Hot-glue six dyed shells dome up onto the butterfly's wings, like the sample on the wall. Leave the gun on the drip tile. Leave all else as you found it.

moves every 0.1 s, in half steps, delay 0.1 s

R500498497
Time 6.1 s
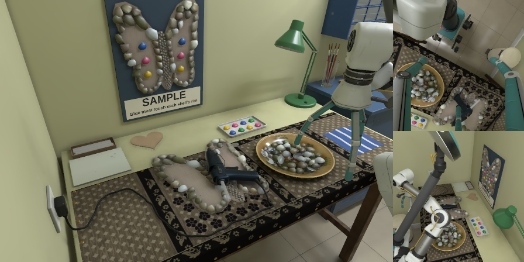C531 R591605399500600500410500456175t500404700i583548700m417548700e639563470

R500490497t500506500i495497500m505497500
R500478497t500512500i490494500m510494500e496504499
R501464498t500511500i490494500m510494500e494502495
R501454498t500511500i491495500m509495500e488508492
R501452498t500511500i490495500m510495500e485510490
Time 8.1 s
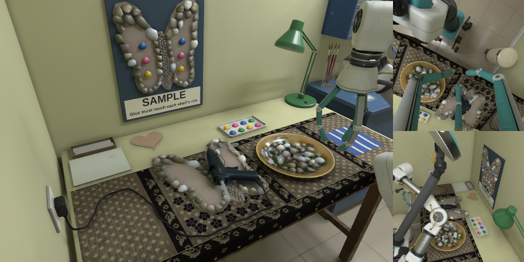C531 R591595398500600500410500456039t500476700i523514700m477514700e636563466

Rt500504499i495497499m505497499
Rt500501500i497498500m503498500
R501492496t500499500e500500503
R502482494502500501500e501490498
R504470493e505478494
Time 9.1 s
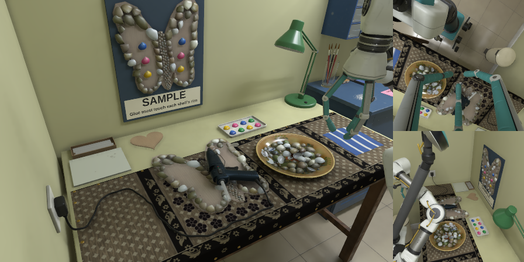C531 R592584397499600501410500456032t500478700i519511700m481511700e639553462

R500446497e518450489
R500446497e518452489
R500452497502500501500e516454490
R501452498e515456492
R501452498e515454492
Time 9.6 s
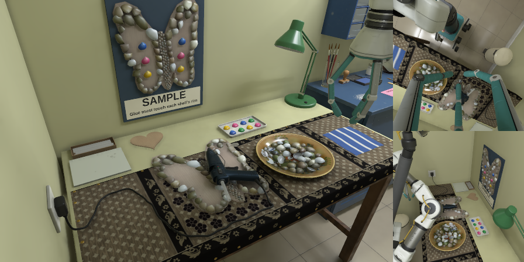C531 R592574397499600501410500456032t500478700i519511700m481511700e642545459

R501446498e518450489
R500448497e516452490
R500446497e518450489
R500446500e515450489
R501442498e516448487
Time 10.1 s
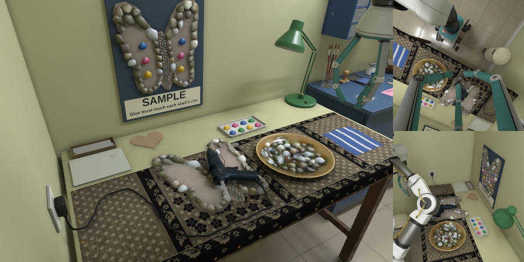C531 R592564397499600501410500456032t500478700i519511700m481511700e646535457

R500444500e516448487
R498446499e516450487
R498452499e513454490
R500450500e513452490
R500448500500500500500e513450490
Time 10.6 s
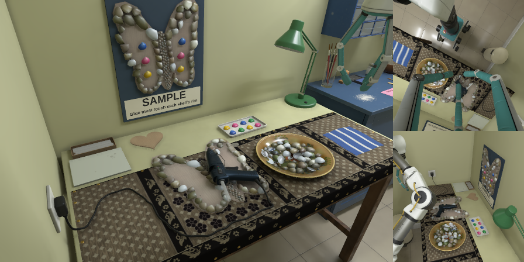C531 R592553397499600501410500456032t500478700i519511700m481511700e650522453

R500442500e515446489
R500442500498500499500e515444489
R499440502e515444486
R499448502e512450489
R499450502e511454491
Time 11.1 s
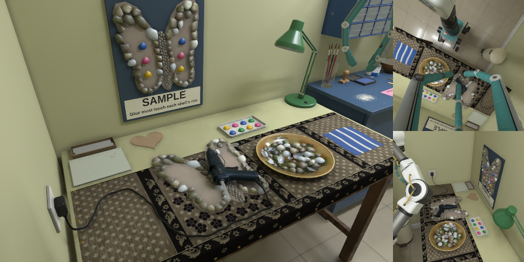C531 R592542397500600501410500456032t500478700i519511700m481511700e652513451

R499452502e509454492
R499452502e511452494
R498456499500500500500e510454495
R497466500e508462499
R499476502
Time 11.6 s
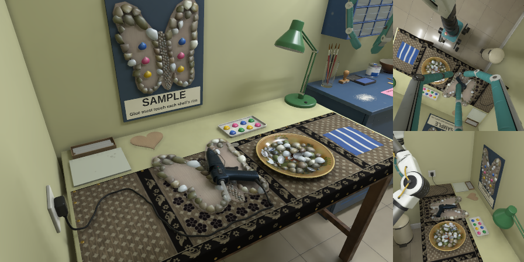C531 R592533398500600500410500456032t500478700i519511700m481511700e654504449

R499488502
hold
hold
hold
R501496496500500500500
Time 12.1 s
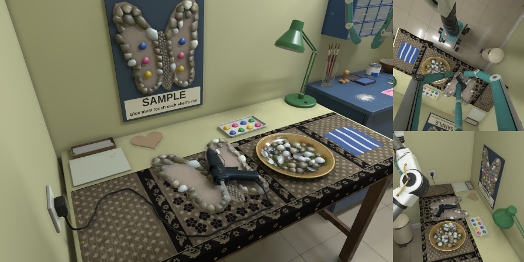C531 R591532399500600500410500456032t500478700i519511700m481511700e655501449

hold
hold
B501504502
B504513507
B508525513
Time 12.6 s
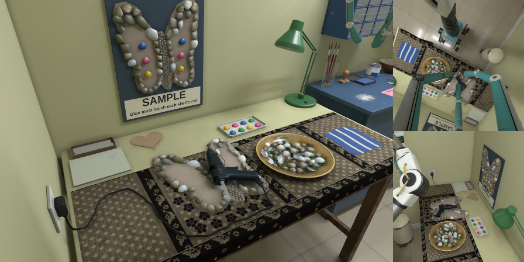C531 R591531398499600500410499456032t500478700i519511700m481511700e654501449

B511536519
B513546524
B515553528
B517558531
B518561534
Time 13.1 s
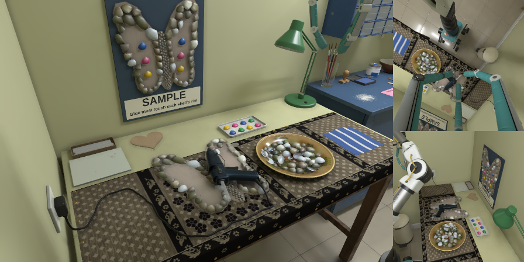C531 R564532386500600500414500448032t500478700i519511700m481511700e626501441

B518563535
B518563535
B517562534
B516558532
B515552528
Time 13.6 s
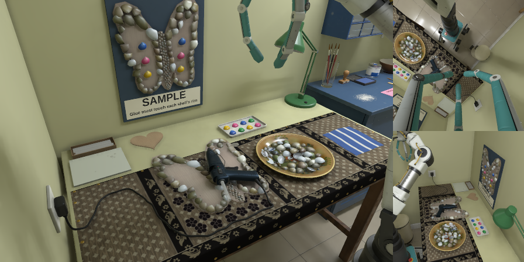C531 R528532364500600500422500438032t500478700i519511700m481511700e584500429

B513544524
B511535519
B508524514
B504513508
hold
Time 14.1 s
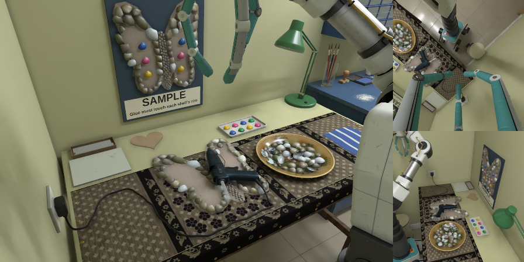C531 R508532349500600500427501432032t500478700i519511700m481511700e556500418

hold
hold
hold
hold
hold
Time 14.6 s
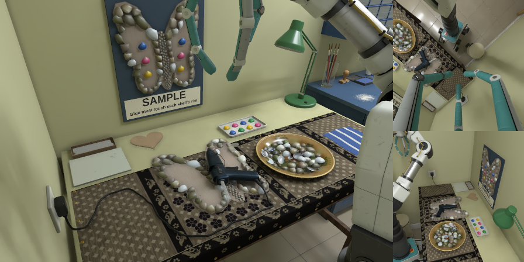C531 R510531350500600500427500432032t500478700i519511700m481511700e556500417

R500500494
hold
hold
hold
R499498502500502500500
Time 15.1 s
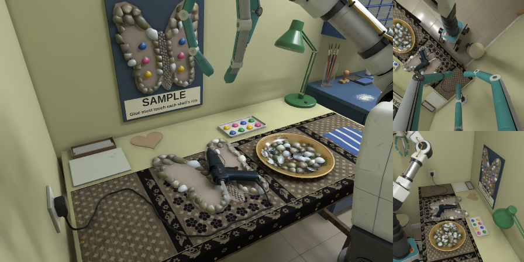C531 R509531349500600500427500432032t500478700i519511700m481511700e556500416

R494498510499506502500
R485498529497512503500
R474498552493518505500
R465498578492526506500
R455500601491534508500
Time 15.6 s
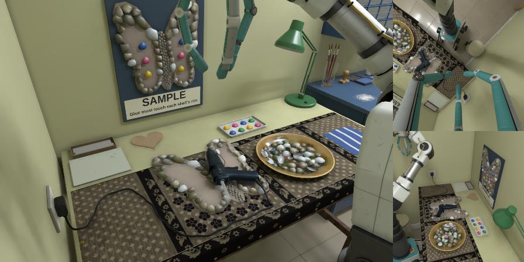C531 R506531355498600498422497437032t500478700i519511700m481511700e556501420

R450506626489544509500
R448514650487550510500
R447524676485558511500e550540614
R450538700485564508500
R457552719485568508500
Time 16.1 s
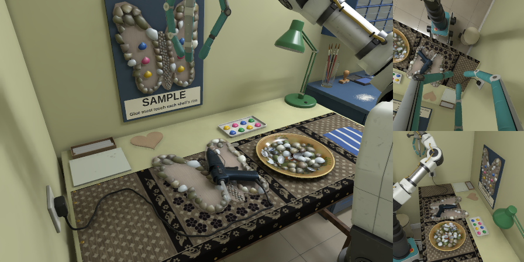C531 R495534383490599491407488466032t500478700i519511700m481511700e562507437

R468570736486572507500
R484590752487576502500e590580622
R503610761489580501500e600586617
R527628763490582497500e612592609
R550646761491582495500e618594599
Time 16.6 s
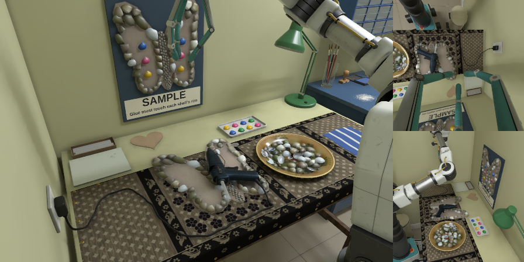C531 R490550432482598488403484518032t500478700i519511700m481511700e578521462

R575660754494580492500e626596587
R598668742495578490500e636596575
R619674724498574487500e635596561
R637674702499570486500e634590547
R651672680500566484500e632582534
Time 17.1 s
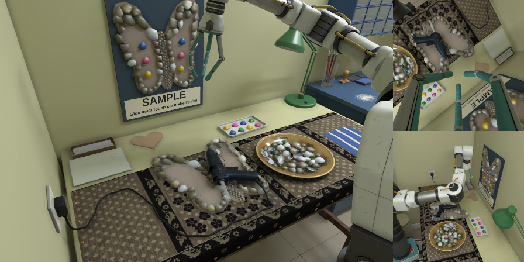C531 R507583482483598493426492567032t500478700i519511700m481511700e604540480

R658662657502562483500e626572522
R662652631502556483500e619562512
R657636609503550481500e611554503
R647620587503544484500e599544498
R633600567503536484500
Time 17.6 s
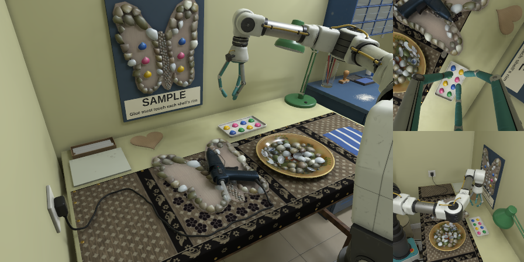C531 R539615512492600498458499591032t500478700i519511700m481511700e629555484

R612582551503530487500
R589562534503522490500
R563540522501516493500
R538522511
hold
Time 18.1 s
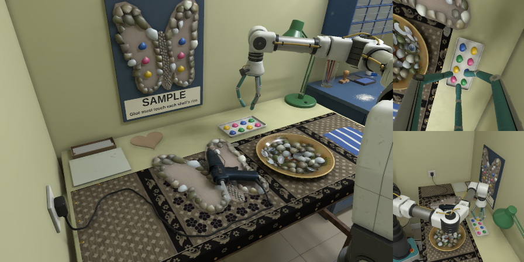C531 R559630522499600500475500597032t500478700i519511700m481511700e643560483

hold
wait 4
R498496496
hold
R500494494
hold
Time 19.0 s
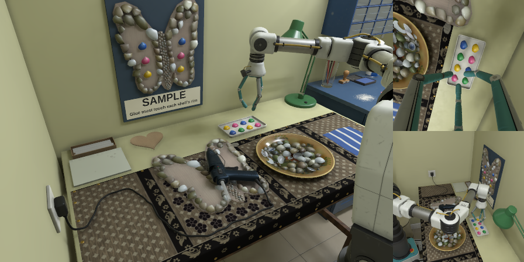C531 R560631522500600499476501597032t500478700i519511700m481511700e644561483

hold
hold
hold
R501508498501496498500t500499500i501501500m499501500
R503520500501488498500
R504536501500480500500
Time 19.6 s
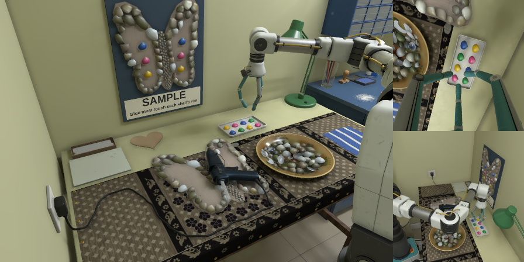C531 R561632522500600500474500597033t500477700i520512700m480512700e644561483

R506548502502474501500
R509560505502468501500
R509566505502464501500e504520498
R509564505500466500500
R506556505502470501500
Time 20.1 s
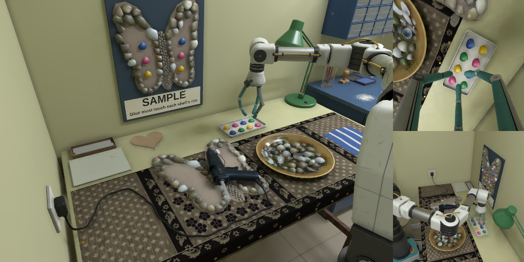C531 R562643523500600500456500590034t500477700i520512700m480512700e645565483

R506544502502476501500
R504532501502482501500
R503518500
R501508498501494498500
hold
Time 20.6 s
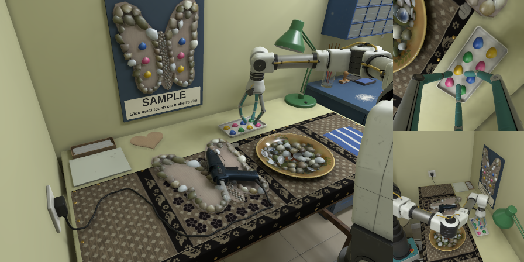C531 R563651525499600500444499583034t500477700i520512700m480512700e645567483

hold
R500496497500500500500
hold
R500502497
R501514496500502500500
R500522494
R498526496500502500500
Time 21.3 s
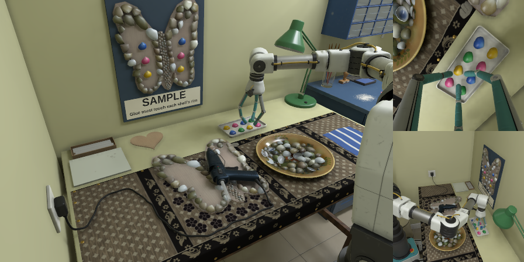C531 R563652524500600500444500583034t500477700i520512700m480512700e645568482

R498520496
hold
hold
hold
hold
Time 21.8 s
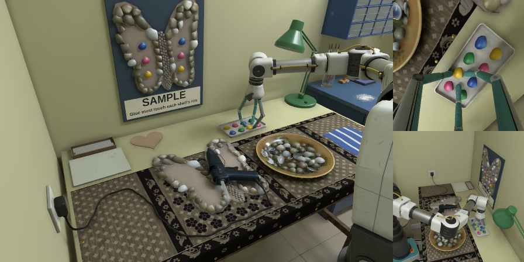C531 R563656524500600500445500583034t500477700i520512700m480512700e644569482

Rt500501500i499499500m501499500
R500498497
R500500497
R500502497
R500504497
R501504498
R500498497
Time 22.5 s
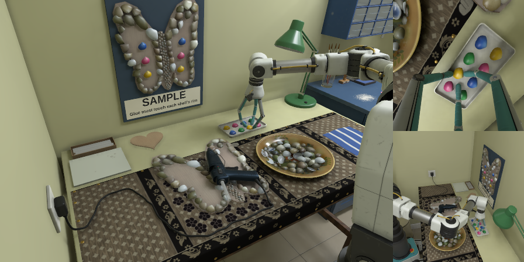C531 R563656524500600500445500583032t500478700i519511700m481511700e644570482

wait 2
Ri500501500
Rm500501500
hold
Rt500502500i499499500m502499500
R503496497500502500500i498499499m502499499
R504496495498504499500
R505496494t500501500i498499500m502499500
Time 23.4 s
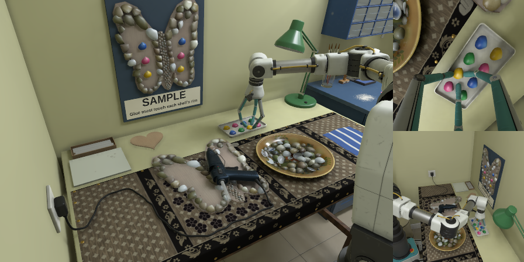C531 R563656524500600500445500583028t500479700i518510699m482510699e644570482

hold
R501496496500510500500
R500496497500522500500t500501500i498499500m501499500
R500496497500534500500
R501496496500542500500t500502500i498498500m501499500
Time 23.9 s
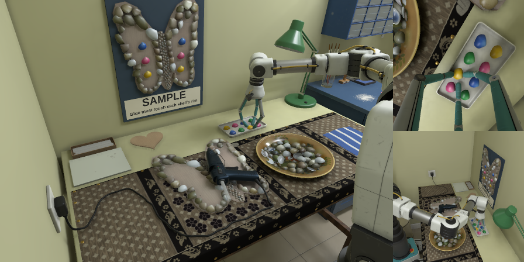C531 R563656524500600499452501588025t500480700i516510699m484509699e645570482

R501496496500548500500
R501498496502550501500
R500498494502552501500m501500500
R500498494500552500500
R500498494500552500500
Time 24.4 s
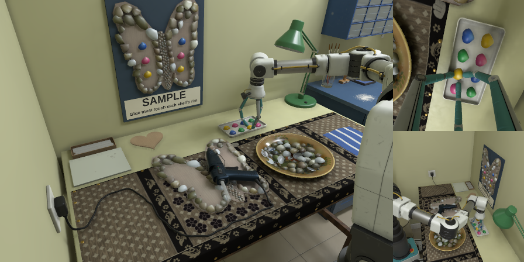C531 R563656523500600500483500599023t500481700i516509700m485508699e645570482

R498498496500550500500i499499499e497498500
R500498497500550500500
R501496496500550500500m499500500
R501498496500552500500
R500498494500552500500
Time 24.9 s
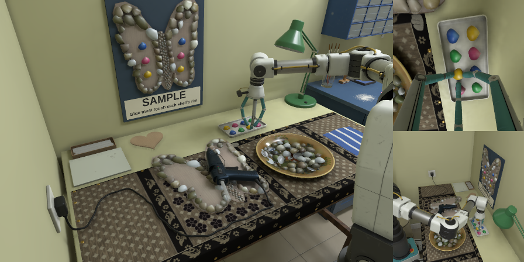C531 R563656523500600499519501598023t500481700i516509699m485508699e645570482

R500498494500552500500i499500500
R500498494500550500500
R501498496500550500500
R501496496501550498500
R501498496501552498500
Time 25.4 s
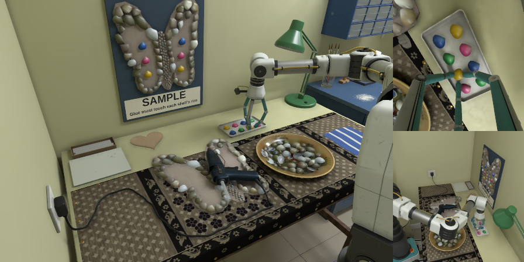C531 R563656522499600499552501586024t500481700i516510699m485508699e646571482

R501498496500550500500e499498502
R500498497500538500500
hold
R500496497500510500500
R500494497t500499500i501500500
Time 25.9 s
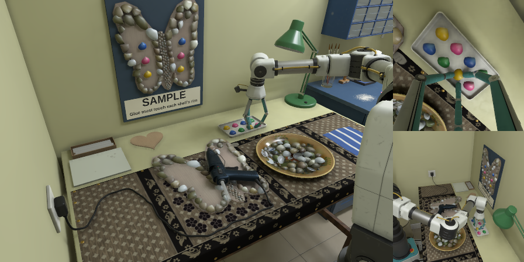C531 R564656522500600500573501569024t500481700i516510699m485508699e646571482

R500488497i501501500m499501500
R500482497t500498500i502501500m498501500
R500470497t500497500i503501500m496502500
R500462497m497502500
R500466497
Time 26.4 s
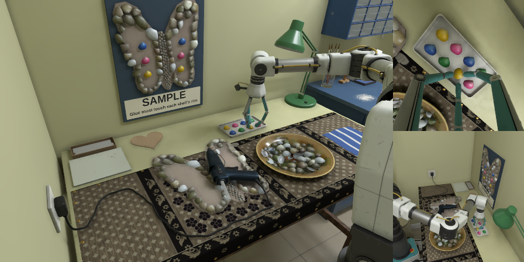C531 R564653522500600499574501568030t500478700i518511699m482510699e646570482

hold
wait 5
R501496498
hold
hold
R500496500500494500500t500501500i499499500m501500500
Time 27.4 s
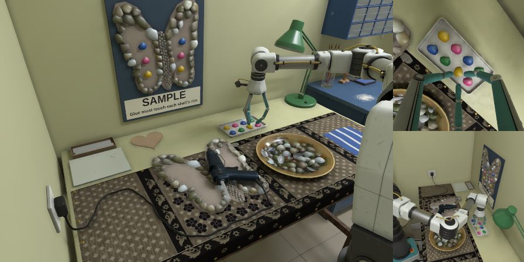C531 R564650522500600499573501568032t500478700i519511699m481511699e647569482

R499496502502486501500
R495496503502474501500
R492496506503464500500
R491496508501458498500
R489496509500454500500
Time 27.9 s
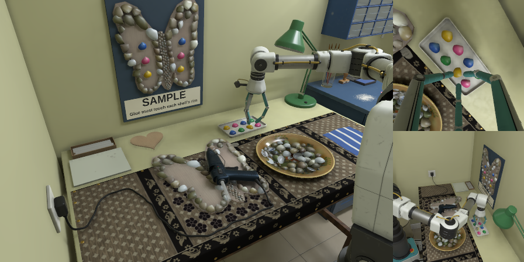C531 R563650524499600500563500578030t500479700i518511699m482511699e646569482

R489496509500450500500
R491496511500450500500
R491496511500450500500
R491494511500450500500e482494503
R489494509500448500500
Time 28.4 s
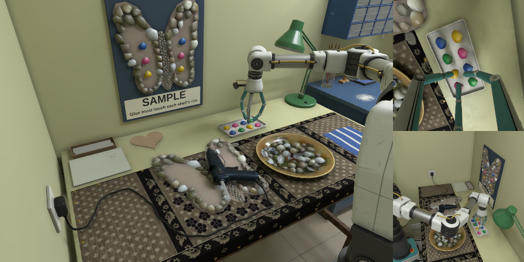C531 R561650526500600499533501594030t500479700i518511699m482511699e643569483

R489494509503448500500
R489496509503450500500
R491496511502450501500
R490496512500450500500
R491496511500450500500
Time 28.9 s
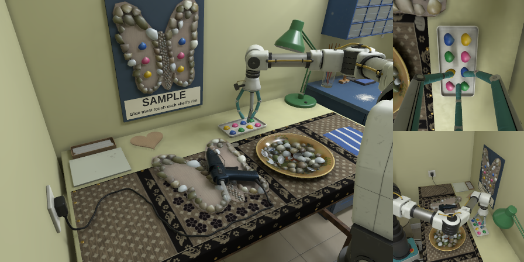C531 R559649529499600500498500600030t500479700i518511699m482511699e640568483

R489496509500450500500
R491494511500450500500
R492494509500454500500
R491494508503458500500
R493496505503468500500e487496502
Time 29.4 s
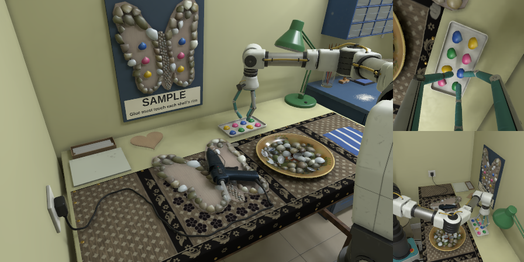C531 R557649531500600499465500594030t500479700i518511699m482511699e637569483

R495496503502476501500
R499496502500486500500
hold
R500498497
hold
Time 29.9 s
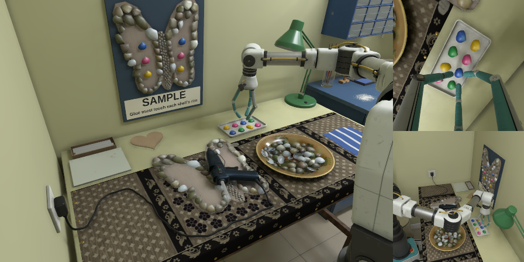C531 R556649532500600500452500588030t500479700i518511699m482511699e635568484

hold
R498512499500504500500
R496526499500510500500
R496534499
R497530497
R498520499
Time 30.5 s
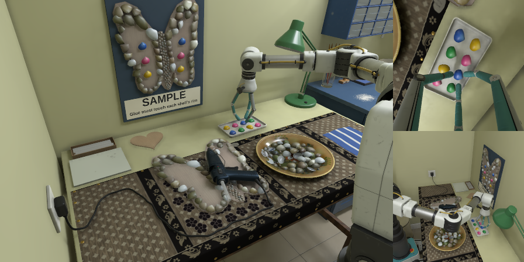C531 R556653533500600500456500590030t500479700i518511699m482511699e634569484

R500514497
R500508497
hold
hold
Rt500503500i498499500m502499500
